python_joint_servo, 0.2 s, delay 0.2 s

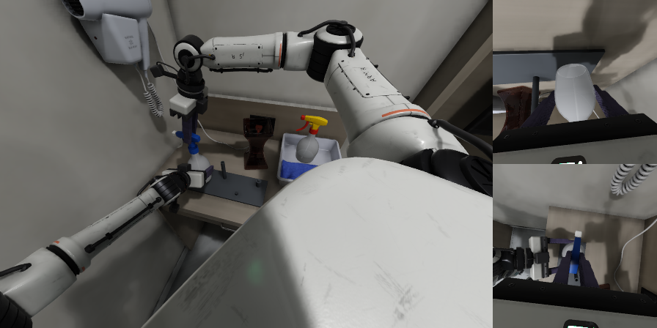R joints 108 49 -106 88 -81 72 11, 575 -265 224, 25 12 -96, 45 -89 0, 19. L joints 70 -12 -104 54 37 -21 51, 576 -267 67, 51 -66 -56, 79 61 0, 89. Torso joints 357. Base. Head -47 46. Camera 124 -59 567, 47 -51 -72, -74 -68 0
right.servo_j([1.877, 0.853, -1.856, 1.533, -1.422, 1.251, 0.192])
right.gripper.move(0.019)
left.servo_j([1.225, -0.201, -1.822, 0.944, 0.639, -0.372, 0.893])
left.gripper.move(0.089)
torso.move(0.357)
base.move(0.000, 0.000, 0.000)
head.move(-0.829, 0.804)

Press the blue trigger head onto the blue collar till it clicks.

right.servo_j([1.856, 0.851, -1.861, 1.531, -1.431, 1.232, 0.192])
right.gripper.move(0.000)
left.servo_j([1.226, -0.204, -1.825, 0.938, 0.645, -0.370, 0.890])
left.gripper.move(0.080)
head.move(-0.827, 0.803)
